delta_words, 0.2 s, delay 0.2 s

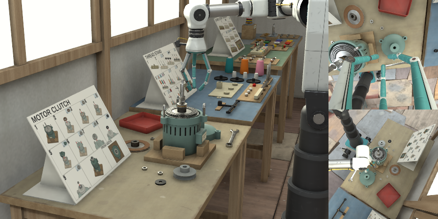R 126 466 1815, 0 100 0, 85 0 53, 32, tips 0 -22 199, 19 11 199, -20 11 199. Base. Camera 696, 0 29 96, 100 -1 0

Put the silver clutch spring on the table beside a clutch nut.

R left 26 up 88 near 69 tipaway 0 open 4t500497500i502502500m499501500 B500500500
